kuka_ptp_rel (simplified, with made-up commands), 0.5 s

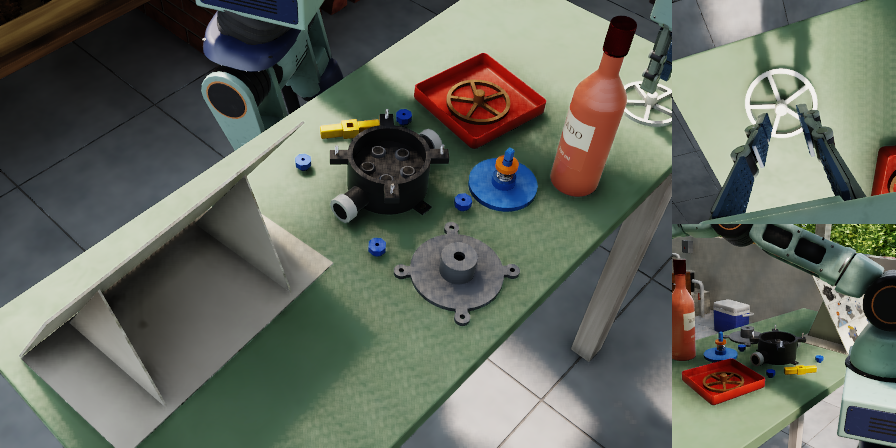R joints 6 65 19 46 -18 71 32, 710 16 71, 1 -1 -100, -40 -92 0, 37. Torso joints 431. Camera 590 -1219 992, -23 60 -77, 93 36 0

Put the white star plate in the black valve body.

PTP_REL {A1 -0.49, A2 2.87, A3 -0.60, A4 -0.50, A5 -0.12, A6 -2.46, A7 0.16}
